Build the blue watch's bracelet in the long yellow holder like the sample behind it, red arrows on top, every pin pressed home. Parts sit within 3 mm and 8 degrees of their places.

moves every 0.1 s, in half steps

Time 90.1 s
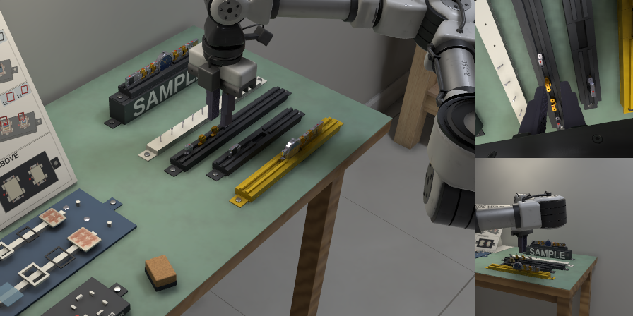C538 R503702527501600501579500438018e593652536

R484516499
R494506499
hold
hold
hold
R500512500
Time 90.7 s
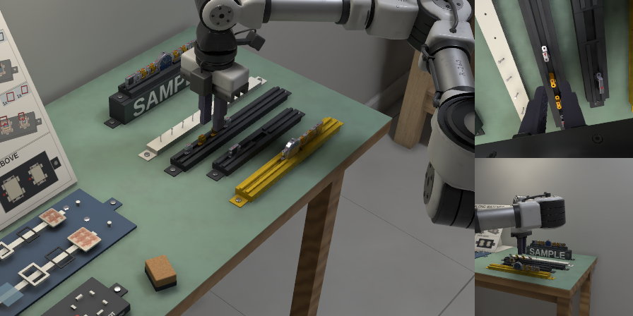C538 R501704527501600501579500438018e591652536

R502522500
R502526500
R502520502
R500512500
hold
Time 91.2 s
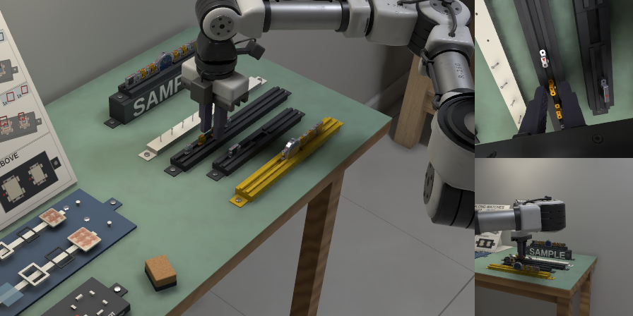C538 R502708527500600501579500438018e592655536

hold
R500500500500500500482
hold
hold
hold
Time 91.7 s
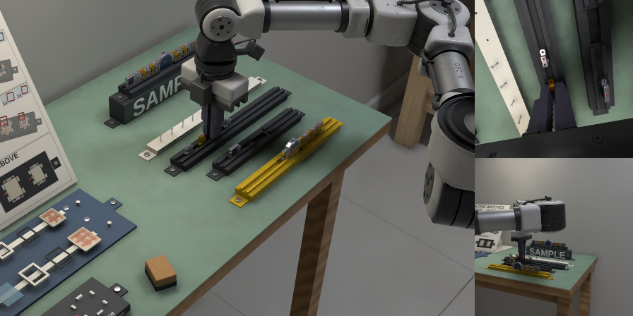C538 R502708527500600501579500438005e592655536

hold
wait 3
R500484500
R502470500
R513464491e507476497
R525470483
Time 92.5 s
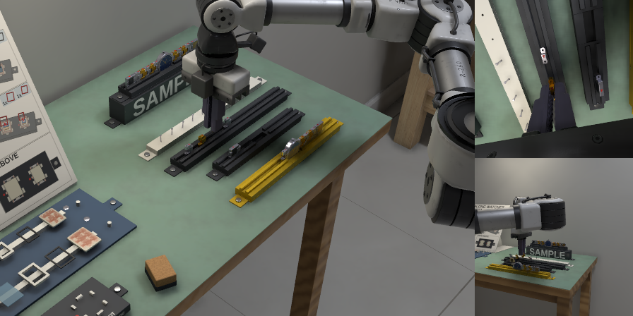C538 R502704526501600501579500438005e592653536

R545478469
R563488459
R578496450e567496489
R581500447e573494486
R576502451
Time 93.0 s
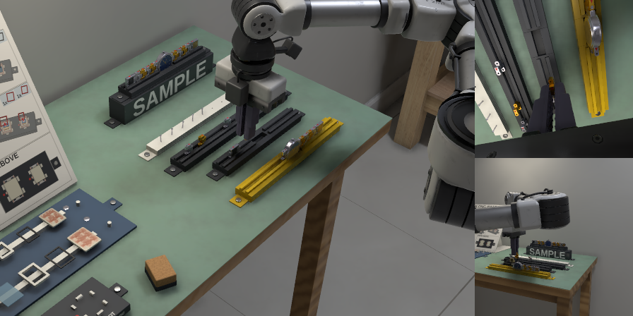C538 R518701516500600501579501438005e607651533

R565504457
R547514468
R531520480
R515516491
hold
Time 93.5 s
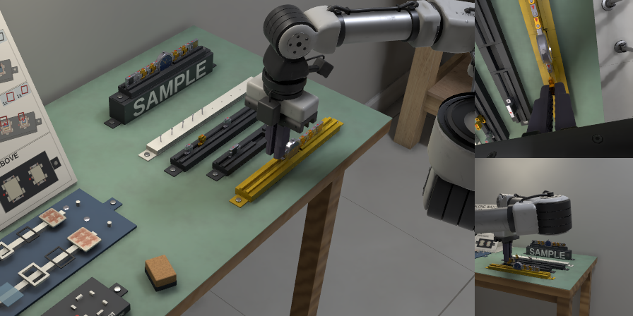C538 R529704509501600501579500438005e616653531

hold
hold
R498514498
R498528498
R498528498e496506501
R500518500
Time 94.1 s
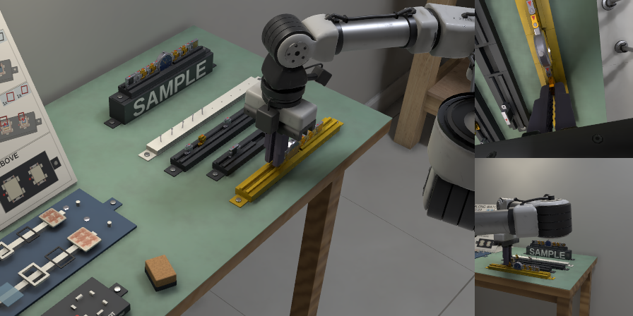C538 R529708509501600500579500438005e616655531

R505506505
R508502511
R508500511
R506500509
hold
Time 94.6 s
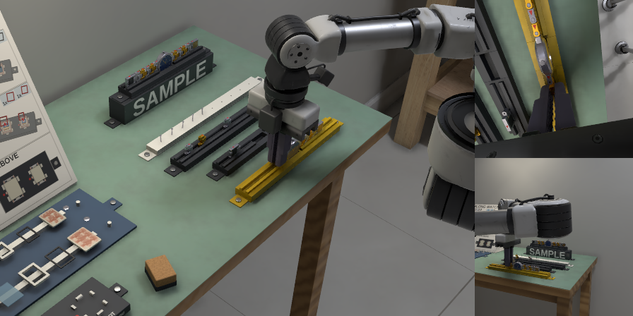C538 R530709510501600501579500438005e618655531

hold
hold
R502500500500500500510
R502500500500500500509
hold
R500500500
